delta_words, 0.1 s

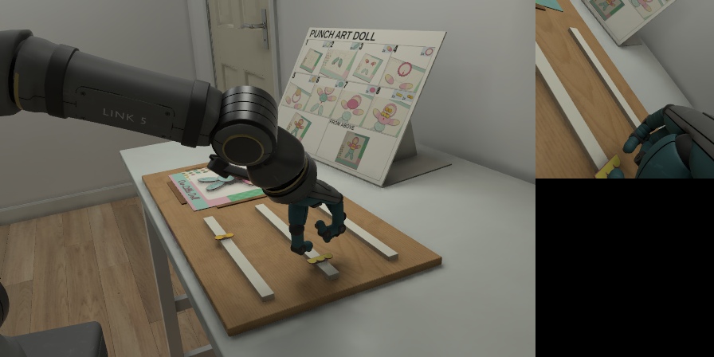R 45 309 537, 0 100 0, 78 0 62, 11, tips 15 23 90, 14 56 91, 5 36 62. Camera 1129, -3 36 93, 100 7 0

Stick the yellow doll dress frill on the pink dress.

R right 1 up 1 away 1 ccw 21 open 1t500500500i500500500m500500500
